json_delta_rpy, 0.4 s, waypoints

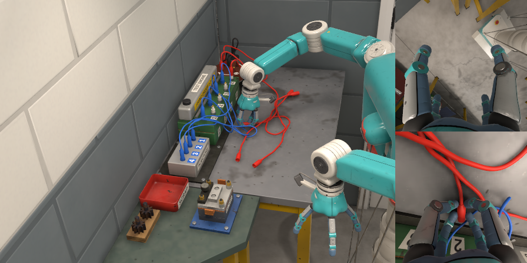R 495 -409 814, 12 0 -99, 67 74 9, 22, tips 0 -16 123, 16 0 123, 0 20 124, -18 0 124. L 328 346 984, 0 -1 -100, -1 -100 1, 126, tips 0 73 123, 73 0 123, 0 -73 123, -73 0 123. Base. Camera 528 1243 1881, 8 -83 -55, -100 -4 -9

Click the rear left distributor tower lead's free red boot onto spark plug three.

{"right": {"position": {"x": -0.1, "y": 0.0, "z": -2.0}, "rotation": {"roll": 0.0, "pitch": 0.1, "yaw": 0.0}, "grip": 0.06, "thumb": {"thumb_x": 0.0, "thumb_y": 9.3, "thumb_z": -4.0}, "index": {"index_x": -12.8, "index_y": 0.0, "index_z": -6.0}, "middle": {"middle_x": 0.0, "middle_y": -12.6, "middle_z": -6.1}, "ring": {"ring_x": 13.2, "ring_y": 0.0, "ring_z": -6.1}}, "left": {"position": {"x": 0.5, "y": -0.2, "z": 0.0}}}
